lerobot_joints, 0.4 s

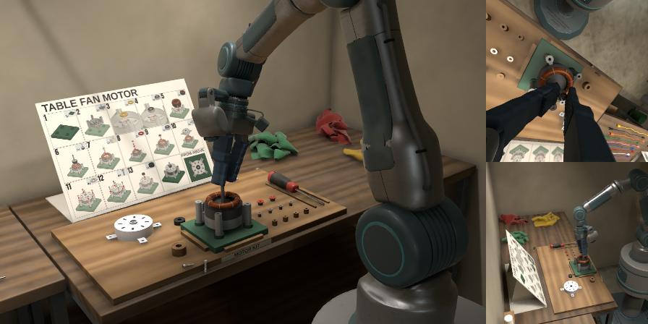R joints 1 15 110 19 63 -29, 480 65 143, -10 29 -95, -29 91 31, 14. Torso joints 52. Base. Camera -441 611 579, 78 -51 -35, -56 -83 -2
{"j1.pos": 1.0, "j2.pos": 14.6, "j3.pos": 110.1, "j4.pos": 19.1, "j5.pos": 62.6, "j6.pos": -28.8, "grip.pos": 16, "t1.pos": 52.5, "forward.pos": 0.0, "left.pos": 0.0, "turn_left.pos": 0.0}

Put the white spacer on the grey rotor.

{"j1.pos": 1.2, "j2.pos": 14.5, "j3.pos": 110.3, "j4.pos": 19.5, "j5.pos": 62.3, "j6.pos": -29.4, "grip.pos": 32, "t1.pos": 52.5, "forward.pos": -0.1, "left.pos": -0.1, "turn_left.pos": 0.0}
